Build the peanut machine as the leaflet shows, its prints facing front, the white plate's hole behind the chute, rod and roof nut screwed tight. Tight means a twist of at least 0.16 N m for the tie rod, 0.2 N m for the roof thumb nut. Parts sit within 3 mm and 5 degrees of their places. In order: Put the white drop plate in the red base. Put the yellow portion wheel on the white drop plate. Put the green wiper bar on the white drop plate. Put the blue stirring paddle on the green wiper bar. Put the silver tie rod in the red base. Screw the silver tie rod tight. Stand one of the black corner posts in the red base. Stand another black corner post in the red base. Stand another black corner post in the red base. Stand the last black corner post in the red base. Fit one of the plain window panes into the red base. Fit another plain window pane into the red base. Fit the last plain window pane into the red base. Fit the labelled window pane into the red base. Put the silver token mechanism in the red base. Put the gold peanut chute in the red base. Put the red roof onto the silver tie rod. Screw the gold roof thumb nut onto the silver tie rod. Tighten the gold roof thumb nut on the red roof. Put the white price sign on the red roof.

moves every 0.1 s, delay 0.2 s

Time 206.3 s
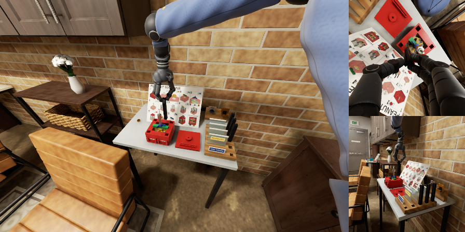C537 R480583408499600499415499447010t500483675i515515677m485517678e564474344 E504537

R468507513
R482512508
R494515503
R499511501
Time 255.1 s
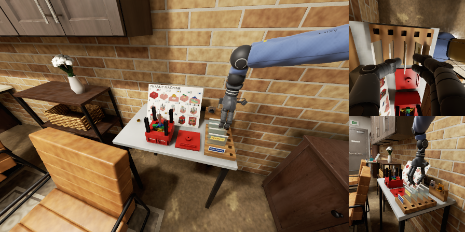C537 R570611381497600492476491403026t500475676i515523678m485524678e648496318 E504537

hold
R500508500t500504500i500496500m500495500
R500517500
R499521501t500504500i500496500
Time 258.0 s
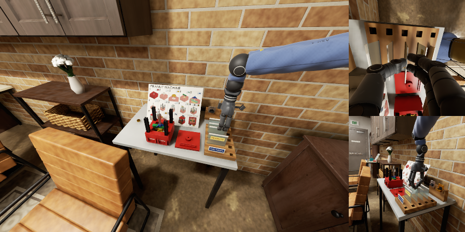C537 R570616381497600492476492403000t500489675i515509677m485509678e648498319 E504537

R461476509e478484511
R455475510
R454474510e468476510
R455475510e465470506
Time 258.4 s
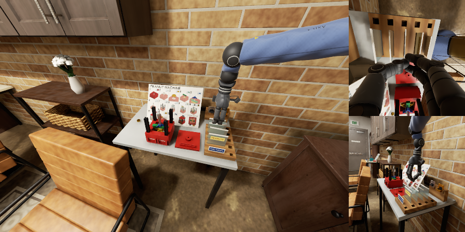C537 R554604384497600492476492403000t500495673i515504676m485504676e637491325 E504537

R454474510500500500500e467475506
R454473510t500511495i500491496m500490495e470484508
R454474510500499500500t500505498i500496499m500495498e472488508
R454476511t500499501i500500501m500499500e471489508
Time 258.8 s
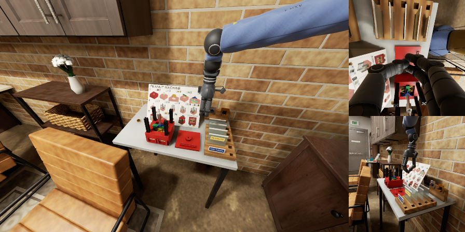C537 R534592388498600492476492403000t500495673i515504676m485504676e618479330 E504537

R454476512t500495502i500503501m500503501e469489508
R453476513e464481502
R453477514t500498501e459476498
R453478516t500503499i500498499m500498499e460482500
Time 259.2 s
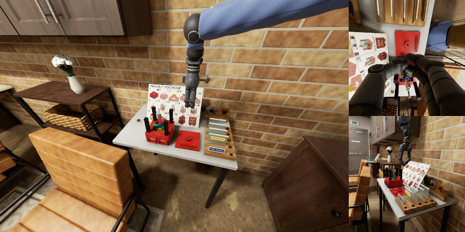C537 R517583392498600492477491403000t500492675i515506677m485506677e599472334 E504537

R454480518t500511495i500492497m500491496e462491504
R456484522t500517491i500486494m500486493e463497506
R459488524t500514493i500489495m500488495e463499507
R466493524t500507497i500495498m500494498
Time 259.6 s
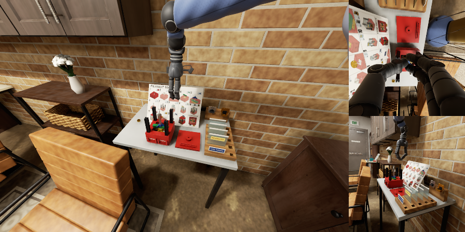C537 R497573399498600492477491403000t500493674i515505676m485505676e577466336 E504537

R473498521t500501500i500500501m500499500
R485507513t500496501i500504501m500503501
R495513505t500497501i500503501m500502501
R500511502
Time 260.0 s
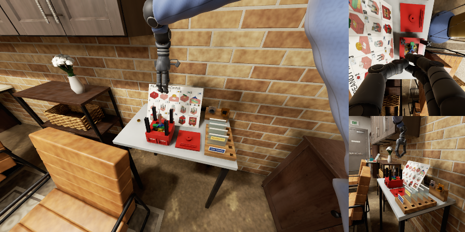C537 R483570408498600491477491403000t500493674i515505677m485505677e563468340 E504537

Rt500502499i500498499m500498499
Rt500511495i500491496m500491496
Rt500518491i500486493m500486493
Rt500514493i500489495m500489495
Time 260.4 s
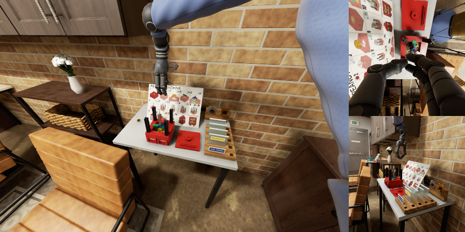C537 R483574409498600492477491403000t500492675i515506677m485506677e563470341 E504537

Rt500507497i500495498m500494497
Rt500500499i500499500m500499499
Rt500496501i500503501m500502501
R501501499i500503501m500502501
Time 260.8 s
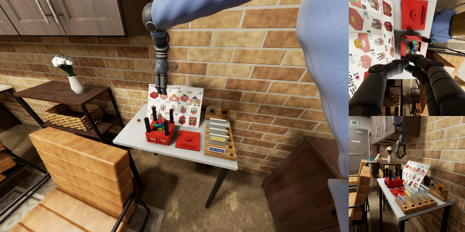C537 R483574409498600492477492403000t500493674i515505676m485505676e564470341 E504537

R510505496t500495501i500505501m500505501
R522510493t500491502i500509501m500510501
R534515490t500489502i500511501m500512501
R541518488i500509501m500510501e551503493
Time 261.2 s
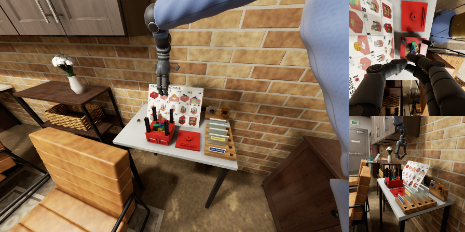C537 R488576407498600492477492403000t500487675i515510677m485510678e570470341 E504537

R545519486e553503490
R545519484i500502500m500502500e553505489
R546520484t500501500e553508489
R546520485t500501500e552508487
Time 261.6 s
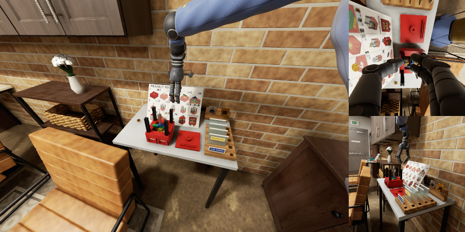C537 R508584401497600492477492403017t500479677i515519678m485519678e590472337 E504537

R546520485e550508485
R546519485e549510484
R545519485e548510482
R545520485e546510481
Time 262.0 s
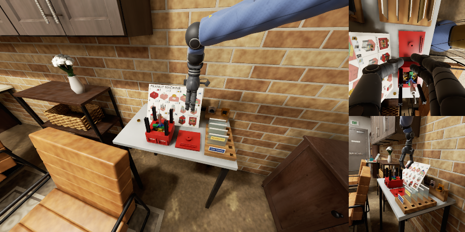C537 R531594393497600492477492403016t500480677i515519678m485519678e610476332 E504537

R546520485e546511479
R546519485e545512478
R545519485e543513477
R542518486e540513477
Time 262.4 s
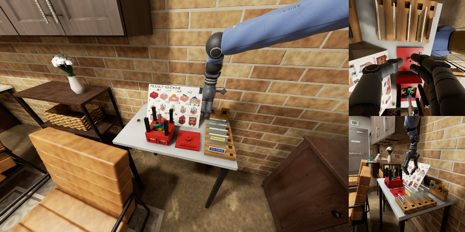C537 R549602387497600492477492403016t500480677i515519678m485519678e627480325 E504537

R536516488e535512479
R530513490499501500500e534519484
R522510493e533524488
R516508495500500499500e525519490
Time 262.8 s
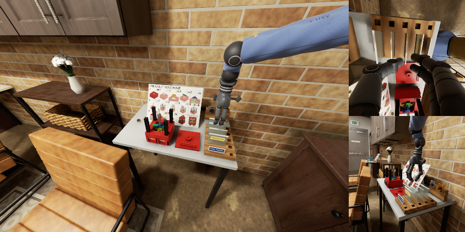C537 R567609382496600492476491403016t500480677i515519678m485519678e641486318 E504537

R508504498
hold
hold
hold
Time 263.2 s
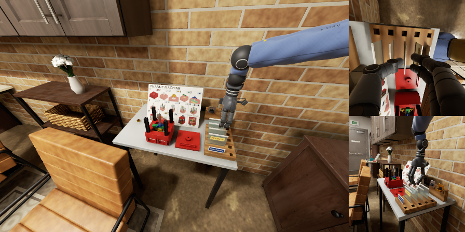C537 R570611381497600492477492403016t500480677i515519678m485519678e646490316 E504537

hold
R499509501
R499518501
R499521501
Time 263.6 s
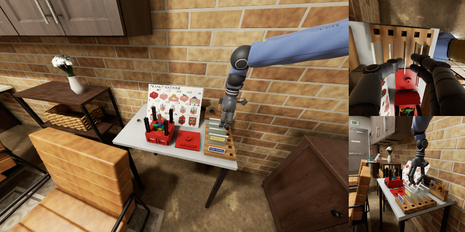C537 R570613381497600492477492403016t500480677i515519678m485519678e646491317 E504537

R499518501
R499515501
R499512501
R499507500
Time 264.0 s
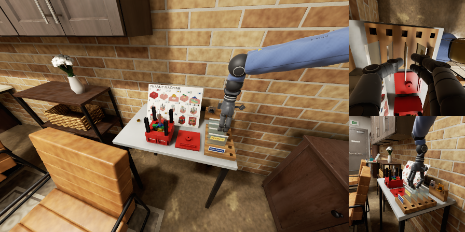C537 R570620381498600492477491403016t500480677i515519678m485519678e646496320 E504537

hold
hold
hold
R499502501e504500496
R499503501
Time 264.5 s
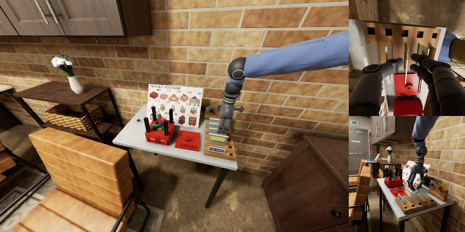C537 R570622381497600492477492403016t500480677i515519678m485519678e646497320 E504537

R499502500
hold
hold
hold
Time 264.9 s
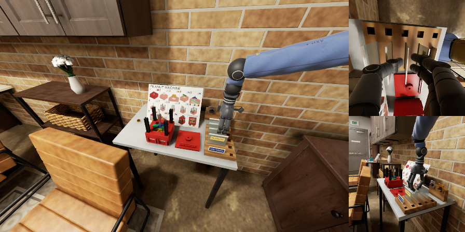C537 R570623381497600492477492403016t500480677i515519678m485519678e646496321 E504537

hold
Rt500505500i500495500m500495500
hold
Rt500505500i500495500m500494500
Rt500505500i500495500m500494500
Rt500505500i500495500m500494500
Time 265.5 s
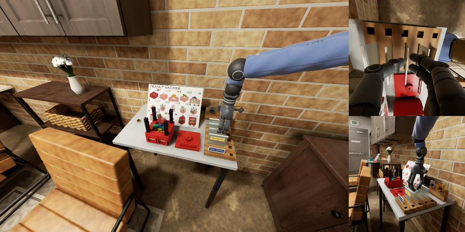C537 R570623381497600492477492403005t500486677i515514678m485513678e646496321 E504537

Rt500505500i500495500m500494500
Rt500501500i500498500m500498500
Rt500508496i500494497m500493497
Rt500516492i500489495m500488494
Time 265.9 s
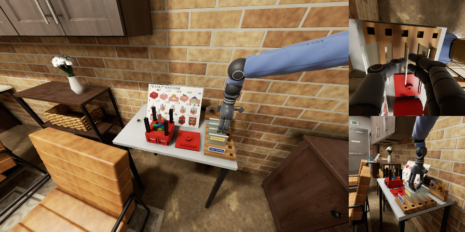C537 R570623381497600492477492403000t500488677i515511679m485510679e646496321 E504537

Rt500521488i500485492m500483491
Rt500520489i500485493m500484492
R499499501t500520490i500484493m500484492
R499491501
R499482500
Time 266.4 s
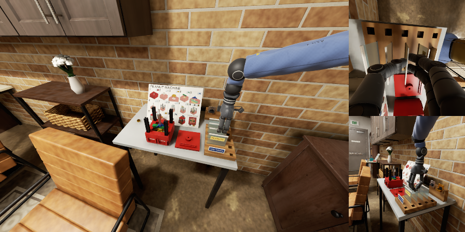C537 R571623381497600492477492403000t500490676i515510678m485509678e646496321 E504537

R499480500
R499484500
R499492501
hold
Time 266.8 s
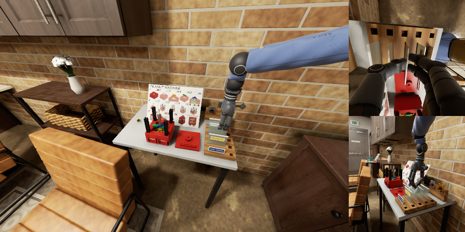C537 R571615381497600492477492403000t500490676i515510678m485509678e646493318 E504537

R499500501
hold
hold
R488494503
R476487505
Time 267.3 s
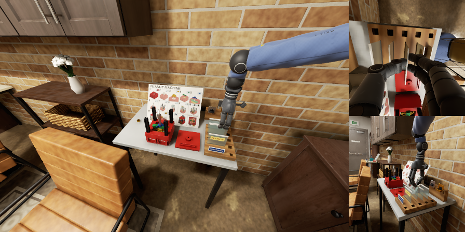C537 R571615381497600492477492403000t500490676i515510678m485509678e646493318 E504537

R465481508e481488509
R459478509e476485510
R456475510
R456475510
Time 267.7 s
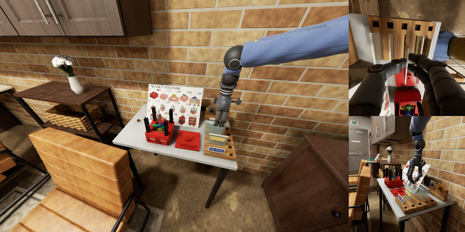C537 R559608383498600492477492403000t500490676i515510678m485509678e635487323 E504537

R455475510499500500500
R454475510e471486510
R454475511e470485508
R454475510e472487507
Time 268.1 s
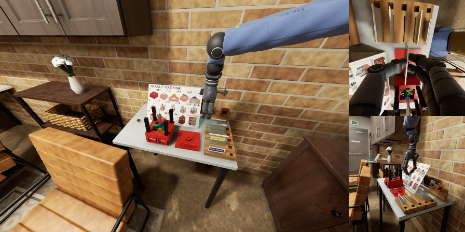C537 R540597387498600491477491403000t500490676i515510678m485509678e620480330 E504537

R454476510
R455476511500499500500
R455476513
R455477514e466487503
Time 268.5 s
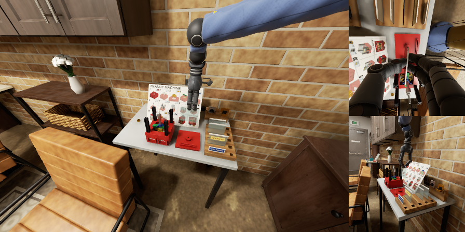C537 R520586391498600491477491403000t500490676i515510678m485509678e602474335 E504537

R454478516e459478496
R455480518e457480497
R457483521e461490502
R460487524e464498505
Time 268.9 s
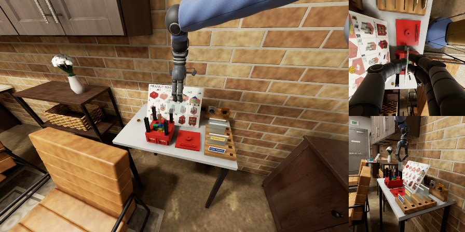C537 R500575397498600491478491403000t500490676i515510678m485509678e580467336 E504537

R467493524
R475500521
R486508512
R495513504
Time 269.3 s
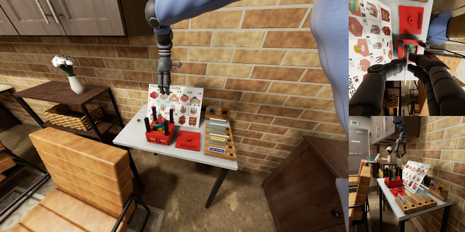C537 R485571407498600490478490403000t500490676i515510678m485509678e562467339 E504537

R499509501
hold
hold
hold
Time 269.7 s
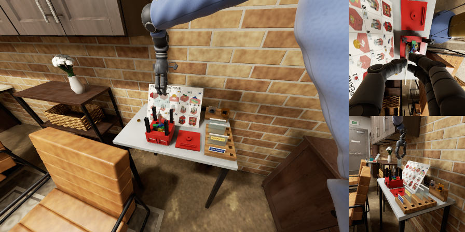C537 R483574409498600491478491403000t500490676i515510678m485509678e562469340 E504537

hold
hold
hold
R499501501
R500501501
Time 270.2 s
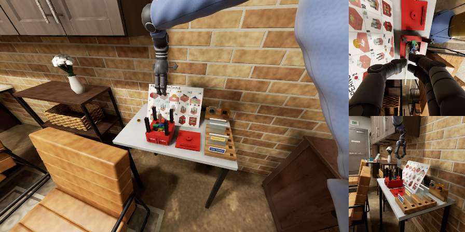C537 R483574409498600491478491403000t500490676i515510678m485509678e562469340 E504537

hold
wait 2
R499502501500499500500
R500503501
R501503501500499500500
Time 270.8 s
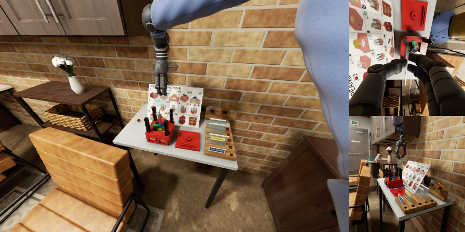C537 R483574409498600491478491403000t500490676i515510678m485509678e562470341 E504537

R501502501
R500502500500499500500
R499502500
hold
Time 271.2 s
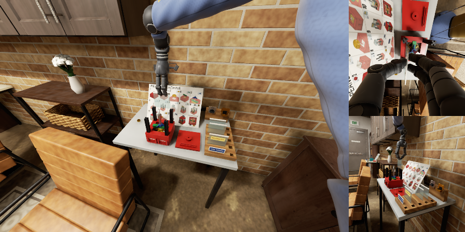C537 R484576409498600491480491403000t500490676i515510678m485509678e563470341 E504537

R499501501
hold
hold
hold
R499502500
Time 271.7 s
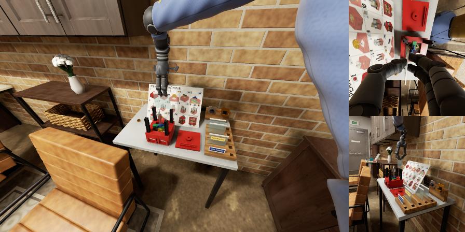C537 R484576409498600491480491402000t500490676i515510678m485509678e563470341 E504537

R498503500
R498504500
R499504500
R499504500
R499504500
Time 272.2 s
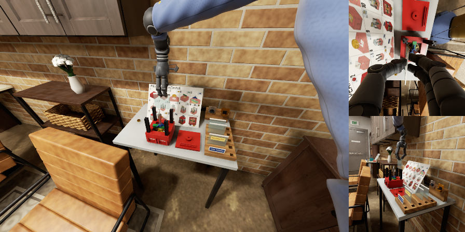C537 R484577409498600491480491402000t500490676i515510678m485509678e564471341 E504537

hold
hold
hold
hold
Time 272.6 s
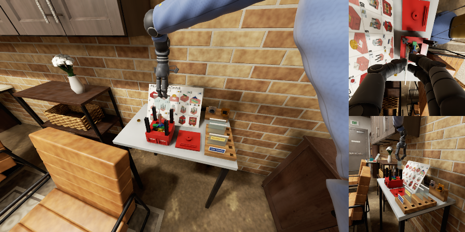C537 R484578409498600491480491402000t500490676i515510678m485509678e564471342 E504537

R498510501t500517492i500486494m500485494
R498520501t500513494i500489495m500488495
R499524501t500511495i500491496m500490496
R499524501t500509497i500492497m500492497
R499524500t500508497i500493497m500493497
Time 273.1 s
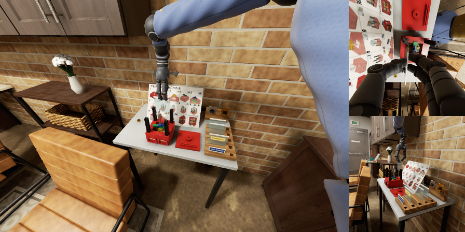C537 R484585409498600491480491402000t500490676i515510678m485509678e565475345 E504537

R499524500t500507497i500494497e510510506
R499523500t500507497i500495498m500494497e510509505
R498523500t500506498m500495498
R499520500
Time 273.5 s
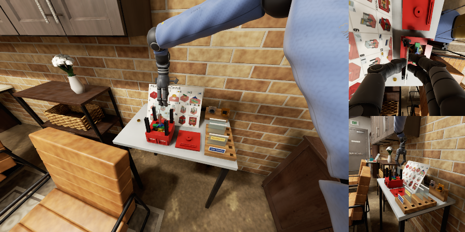C537 R483596409498600491480491402000t500489677i515510678m485509678e566480348 E504537

R499516500i500495498
R499512500t500505498
R499509500
Ri500496498m500495498
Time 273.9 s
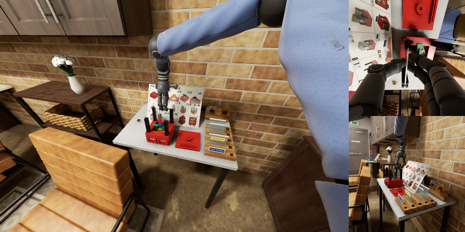C537 R483603409498600491480491403000t500489677i515510678m485510678e566485350 E504537

R499502500
hold
hold
Rt500504499i500497499m500496499
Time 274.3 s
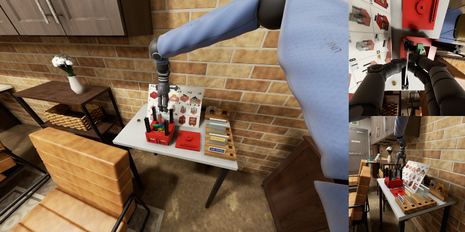C537 R483604409498600491480491402000t500489677i515511678m485510679e567485351 E504537

Rt500501500i500499500m500499500
Rt500499500i500501500m500501500
R499502501t500498500i500502500m500502500
Rt500497500i500503500m500503500
R499498501t500496500i500504500m500504500
R499487500t500493500i500506500m500507500
R502476499i500504500
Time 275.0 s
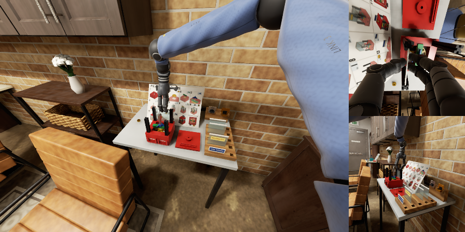C537 R483604409498600491480491402004t500486677i515513678m485513679e566485351 E504537

R518474496
R537480492i500501500e540483483
R549491490500501500500e550487483
R552502490e553495485
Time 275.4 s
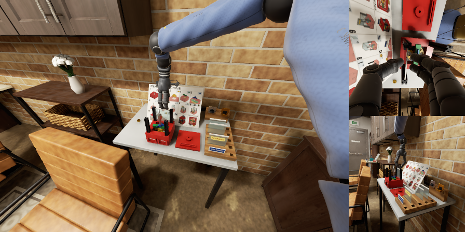C537 R489595408498600492480491402016t500480677i515518678m485519679e575479346 E504537

R551508491499501500500e552500486
R551511490m500500499e550502486
R550512490e549503485
R550513491e547505484
